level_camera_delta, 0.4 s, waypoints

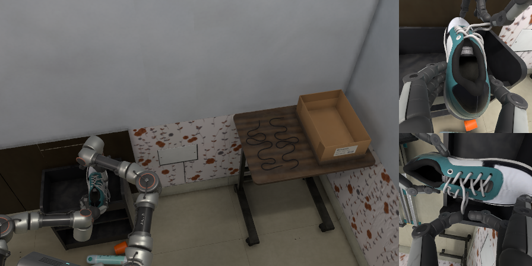R -498 1675 1110, 3 100 -8, -39 9 92, 8, tips 0 -13 128, 23 97 134, 0 12 131, -23 100 132. L -541 1742 1017, 1 43 90, 100 1 -1, 74, tips 0 48 145, 23 -41 147, 0 -43 146, -23 -47 147. Base. Camera 2212, -1 77 64, 100 2 0

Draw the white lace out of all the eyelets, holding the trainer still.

R492486497500475501501t500500500i500505496m500500500r500503497 L500501500500500500486t500474497i500513498m500515499r500512500 B500500500
